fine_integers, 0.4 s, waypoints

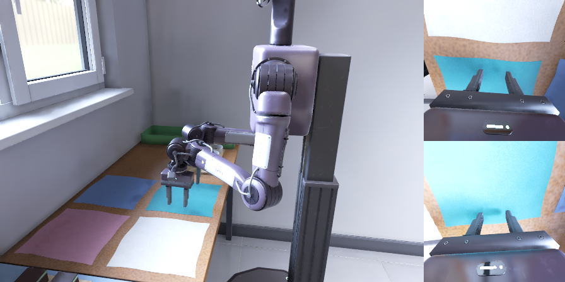R 380 -94 27, 4 2 -100, 100 -4 4, 50. L 388 95 29, 3 1 -100, 100 -5 3, 51. Base. Camera 114 1046 606, 14 -93 -33, -99 -15 1
37977,-9388,2688,22537,21649,625,5026,38762,9532,2934,22648,21517,474,5052,0,0,0

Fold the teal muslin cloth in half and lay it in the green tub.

37989,-9711,2428,22361,22131,70,5026,38376,9200,2422,22383,22081,39,5052,10,-45,-1
